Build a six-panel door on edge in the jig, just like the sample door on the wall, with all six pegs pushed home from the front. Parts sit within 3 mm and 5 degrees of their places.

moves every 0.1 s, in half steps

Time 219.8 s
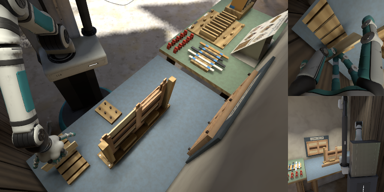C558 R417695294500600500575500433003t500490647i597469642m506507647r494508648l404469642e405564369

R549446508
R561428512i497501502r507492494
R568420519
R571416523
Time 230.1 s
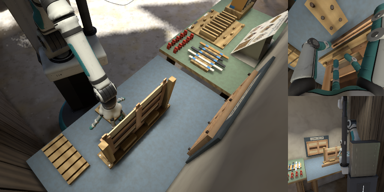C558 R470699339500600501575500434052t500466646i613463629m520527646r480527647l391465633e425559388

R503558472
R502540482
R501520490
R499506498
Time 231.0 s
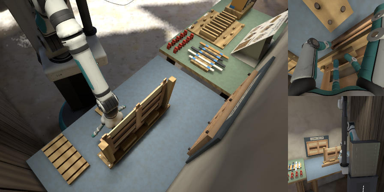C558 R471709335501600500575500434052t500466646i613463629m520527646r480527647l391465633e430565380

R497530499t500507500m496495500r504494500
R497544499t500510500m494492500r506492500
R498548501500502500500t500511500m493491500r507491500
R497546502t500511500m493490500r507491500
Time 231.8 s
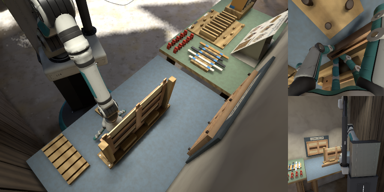C558 R470723335501600499574498433018t500480647i612463629m510512645r491512646l391465633e436572373

R504514495t500508495m498499498r502498498l504501503
Rt500509495i494502505m498498498r502498498l505502504
Ri494502505l506502504
Ri494502505l506502504
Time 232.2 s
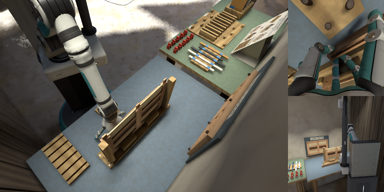C558 R470724335503600498574497433017t500480646i604466636m509511645r491511645l397467638e436572373

R504510495i494502504l506502504
R504502495i494502504l506502504
R503490493i494502504l507502504
R502466489i493502504
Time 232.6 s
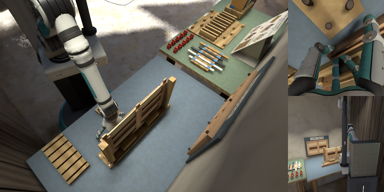C558 R470723335501600499574499433017t500480646i597468641m509512645r491512645l405469642e436572373

R501440487i493502504l505502502
R495420489t500508496i495502503l504502502
R490408492i496502502m497495497r502495497l504501502
R487400492
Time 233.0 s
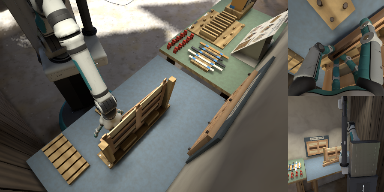C558 R470708333501600500574499433018t500481646i592470644m509513645r492513645l409471644e429564380

R485398488
R486396486
R487394487
R487392487i499500500m499494498r500495499
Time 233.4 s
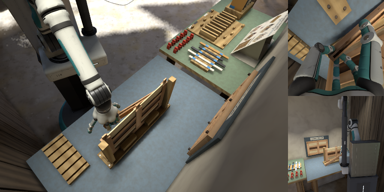C558 R467684330501600500574499433017t500481646i590471645m508513645r492513644l411471645e419556390

R486394486
R486396486
R487396487
R485398488
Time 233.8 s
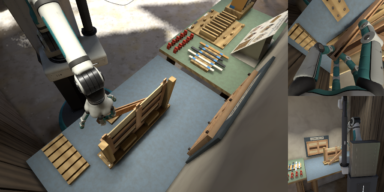C558 R464661327500600500574500433017t500481646i589471645m508513645r492513645l411471645e411552399

R485400488m500494497r499495498
R487406487
R487410487
R488414489
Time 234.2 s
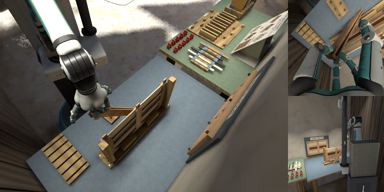C558 R462642324500600500574500433017t500481646i589471645m509513645r492512645l411471645e407551404

R487416492498500501500
R493430497493500507500r498495499
R498448504487500513500
R506470513480500521500
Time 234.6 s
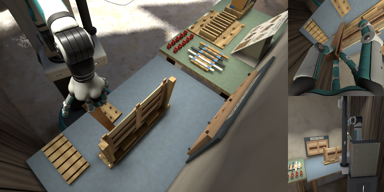C558 R461629324494600493574500433017t500481646i589471645m509513645r491512645l411471645e405550408

R512484518473500525500
R514494522470500527500
R515498519472500523500
R509498513480500516500
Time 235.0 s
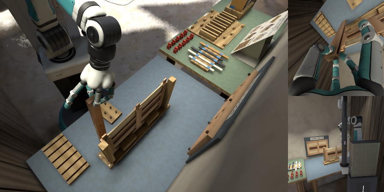C558 R464628327476593474574500433017t500481646i589471645m509512645r490512645l411471645e405550411

R504496507487498509500
R501496504
R499498503498500501500r501495497
hold
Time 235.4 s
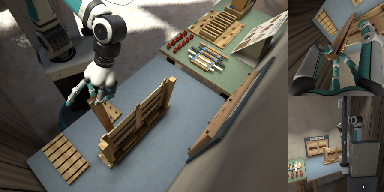C558 R465628327473591470575500433018t500481646i589471645m509512645r490512645l411471645e405550411

hold
R496498501
hold
hold
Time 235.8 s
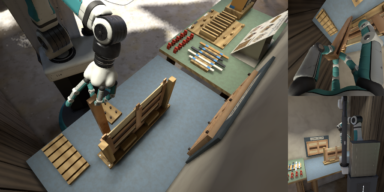C558 R465628327473591470575500433017t500481646i589471645m509512645r490512645l411471645e405550411

hold
R497500499
R498504497
R502508499
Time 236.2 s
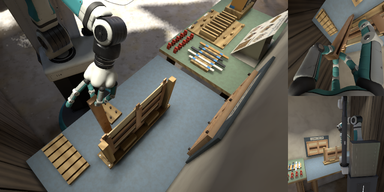C558 R465629327473592470575500433018t500481646i589471645m509512645r490512645l411471645e406550411

R508508504
R516506516
R522502526
R528504534502500499500
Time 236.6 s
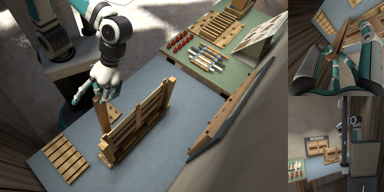C558 R469630331473591470575500433017t500481646i589471645m509512645r490512645l411471645e407550410

R531506539503500498500
R538508546504500495500
R547514555506500494500
R555520567507500493500
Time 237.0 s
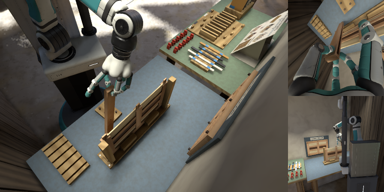C558 R479632341476593472575499433017t500481646i589471645m509512645r491512645l411471645e409550411

R562524574510500493500
R565532579509500492500
R566538581509500492500
R565544579511498491500
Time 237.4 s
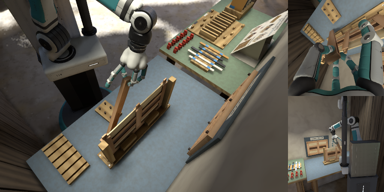C558 R491637356480595477575500433017t500481646i589471645m509513645r491512645l411471645e414551410

R564550577511500491500t500507497m500493497r501495498
R560558575511500491500
R558564572511500491500
R556570569511500491500
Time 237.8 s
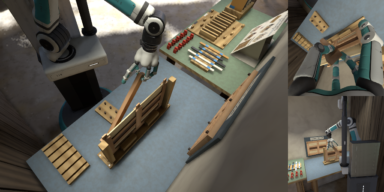C558 R507651373486598484575500433017t500480647i589471645m510512645r491511644l411471645e423553410

R555574567509500492500
R550578563509500492500
R547582560511500491500
R542586556511498491500t500509496m498494496r499497499
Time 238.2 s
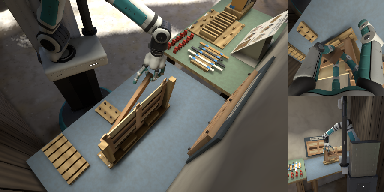C558 R518669386491599490575500433017t500480647i589471645m511512645r492511644l411471645e434557410

R539590551511500491500
R536592546511500491500
R531592539509500492500
R525588534507500493500
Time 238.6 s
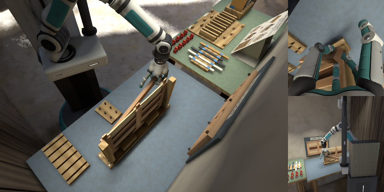C558 R526688396496600496575500434017t500480647i589471645m510512644r491512644l411471645e446564410

R520584530506500494500
R516578523504500495500
R512572518504500495500
R510568515
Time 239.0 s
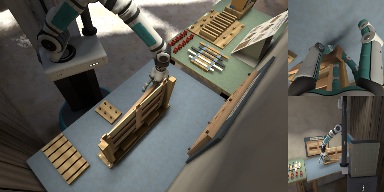C558 R530703400498600499575500433017t500480647i589471645m510512644r491512644l411471645e456572411

R507564514502500496500
R506558513
R504550509
R503542508
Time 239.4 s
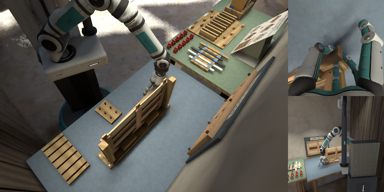C558 R532718403499600499575500433017t500480647i589471645m510512644r491512644l411471645e463579411

R501536504m498495497
R499530503
R499526503
R499518503
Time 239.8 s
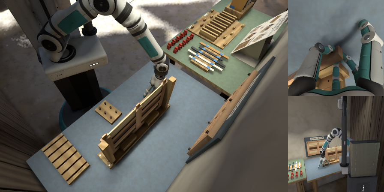C558 R532725403500600499575500433018t500480647i589471645m510512644r491512644l411471645e467583411

R498510501
hold
R496502501502500499500
hold
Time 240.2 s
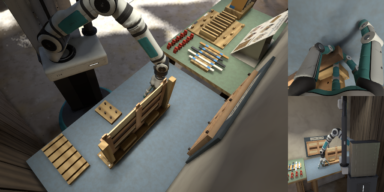C558 R532725404500600499575499434017t500480647i589471645m510512644r492512644l411471645e467584411

R497500499
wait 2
R497498499t500505498m499497499r499498500
Rt500501500m499500500r500501500
Rt500499500m500501500
R497496499500500500500m501501500r499501500
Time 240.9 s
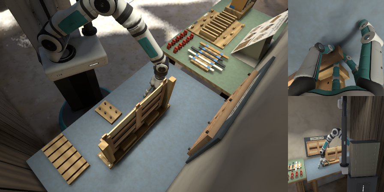C558 R532725404500600500575500434018t500479648i589471645m510513645r492512644l411471645e467584411

R499488498t500499499r498501500
R497480499t500499499i502499499m502501500r497502500l498500499
R493466500t500495499i503499499m503504500r496505500l497499499
R486454497t500492500i513496493m506509501r493508502l488496493
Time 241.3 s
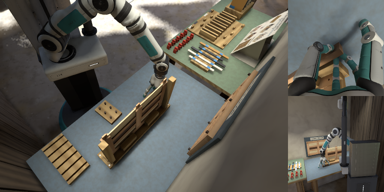C558 R532723403500600500575500434022t500478647i589471645m511514645r491514644l410471645e465581411

R468448492t500490500i516495491m507512501r491511502l485495491
R447454485499500498500t500492500i515495490m507510502r492510502l487496492
R430466467498500497500i511496491m504507501l488496491
R424478447498500497500i505498496l492498493
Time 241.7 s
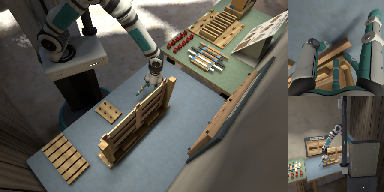C558 R522713400502600499575498434049t500466646i606465635m519526646r481526646l393465635e456572410

R426486429497500495500m501502500r499502500
R433490415497500495500l496499496
R439488406495500496500i504499496l498499498
R444486405495500496500
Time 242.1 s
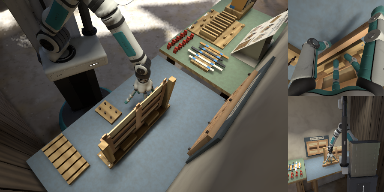C558 R508710382506600497575494434052t500466646i610464632m520527646r480527646l391465633e446566403

R449482414495500496500
R455482426494500499500l496499496
R468484449494500499500
R479490468
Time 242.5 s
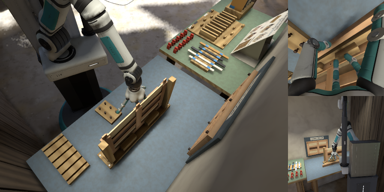C558 R499707368507600494575491434052t500466646i612463629m520528646r480528646l391465633e439563397

R490494485
hold
hold
hold
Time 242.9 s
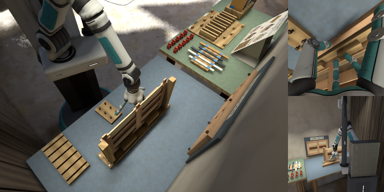C558 R498707365508599493575490434052t500466646i612463629m520528646r480528646l391465633e439562397

hold
R497514502t500503500m498498500r502498500
R497530502t500507500m496495500r504495500
R498544504t500510500m495492500r505492500
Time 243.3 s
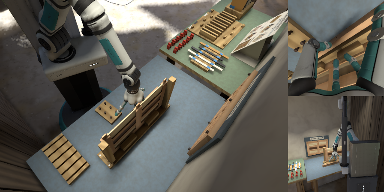C558 R497710365507599493575490434047t500469647i612463629m518526646r482526646l391465633e441564396

R499548503t500511500m494491500r506491500
R498546501500498500500t500511500m493490500r507490500
R498538501t500511500m493490500r507490500
R497528502t500506500m496494500r504495500
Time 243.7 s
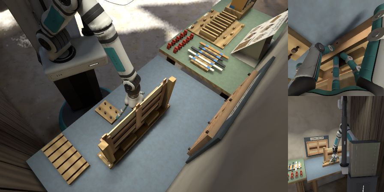C558 R498720365507600493575490435021t500482647i612463629m511515647r489515647l391465633e447569393

R497518502t500505497i498501502m498497497r502497497l498499498
R497510499t500506495i496501504m499497496r501497496l499499499
Rt500511495i495501504m496492496r503492496l500500499
Ri494502505l501500500
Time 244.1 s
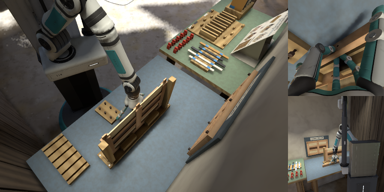C558 R498722365507600493575490435019t500483646i610464632m509515646r491515645l391465633e449571392

Rt500512495i497501503m496491497r503491497
Rt500513494i496502503m496490496r503490496l499500499
hold
Rt500514492i498501501m496489494r504489495l497499498
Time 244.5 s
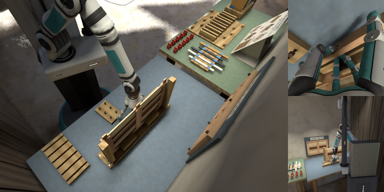C558 R498722365507600493575490435017t500483647i604466637m509514647r491514646l396466637e449571392

R497500499t500515492i498501502m496488494r504488495l498499498
R497492499t500516491i498501502m496487493r504488494
R498484501t500517490i497501502m495487493r504487493
R498466501t500518490i498500501m495486493r505486493l503501502
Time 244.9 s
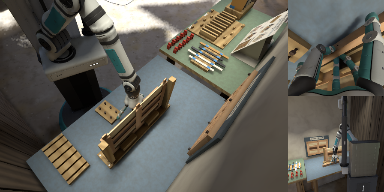C558 R498720365507600493575490435017t500483647i601468639m509514647r491514647l394465635e448570392

R498454501t500519489i498500501m495486492r505486492l505502504
R497452499t500520488i498501501m495485491r505485492l506502504
R497458499t500521488i497501502m494484491l505502503
R498474501t500522487i497501502r505484492
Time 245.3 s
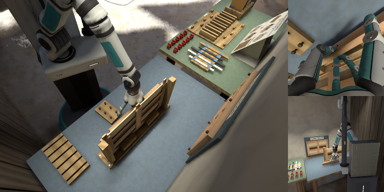C558 R498712365507599493575490435016t500483647i599468640m509513646r492514646l400467639e442565395

Rt500522486i497501502m494483490r505483491l503501502
R498496501t500523485r505483490l503501502
Rt500524485i497501501m494482489r506482490l504501502
Rt500525484i497501501m493481489r506482489l504501502
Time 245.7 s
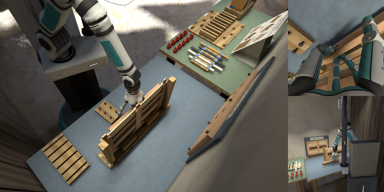C558 R498711365507599493575490435016t500483647i596469642m509513646r492513646l404469641e442564396

R494486499t500526483i497501501m493481488r506481489
R492472498i498501501m493480488l502501501
R485448496500502500500t500527481i498501502m493480487r506480488l503501502
R478426496501502502500i497501502
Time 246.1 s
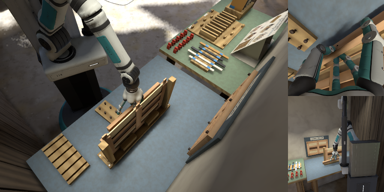C558 R496703364507600493575490434016t500483647i593470643m509513646r492513646l408470643e437561397

R471408496t500528481m492479487r506479487l503501502
R469400494502502503500
R477398487
R487398480501502502500t500528480i498500501m493478486l501501500
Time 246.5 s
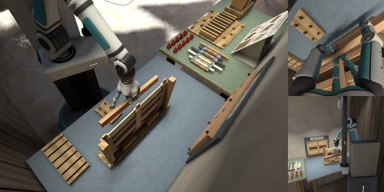C558 R490683363506600494574492433016t500483647i591471644m508513646r492513646l410471645e422554404

R497398471
R503396464
R506396462503500501500
R504396463
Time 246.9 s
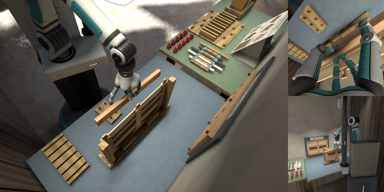C558 R491664356505600495574493433016t500483647i589471645m509513646r492513646l411471645e413551408

R507402459m494478487r505479488
R510410454501500502500
R519430446503500501500
R524450438
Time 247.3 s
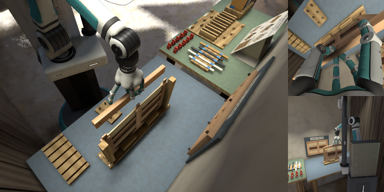C558 R495645345505600497574494433016t500483647i589471645m509513646r492513646l411471645e413551406

R524474443503500501500
R521492452t500529480m495478487r504479488
R513504472502500499500
R504506488
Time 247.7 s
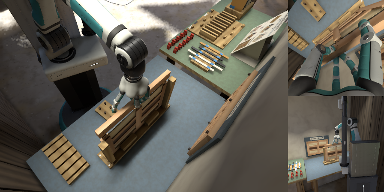C558 R499644336505600499574496433016t500483647i589471645m509513646r492513646l411471645e419554400

hold
Rr503479489
hold
hold
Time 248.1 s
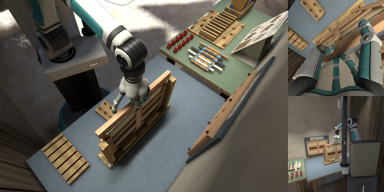C558 R499644336505600498574495433016t500483647i589471645m509513646r491513646l411471645e420554399

hold
R497504499504498499500m496478488r502479489
R497510499507498500500
R497514499
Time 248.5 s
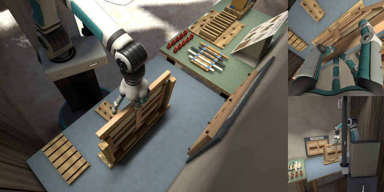C558 R499646336505600502574498433016t500483647i589471645m509513647r491513646l411471645e421555398

R497516502
R497514502
R497512502
R497512499m497478488r501479490
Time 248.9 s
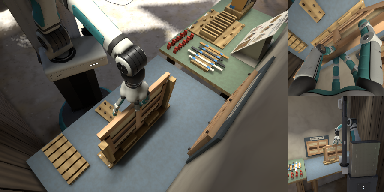C558 R499649336505600502574497433016t500483647i589471645m509513647r491513646l411471645e421555397

R497510499
R498504501
hold
Rm498479488
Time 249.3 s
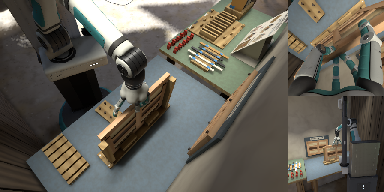C558 R499651336505600502574497433016t500483647i589471645m509513646r491513647l411471645e422555397

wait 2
R496502501
R496506501
R498512501497500499500
R498514501496500501500
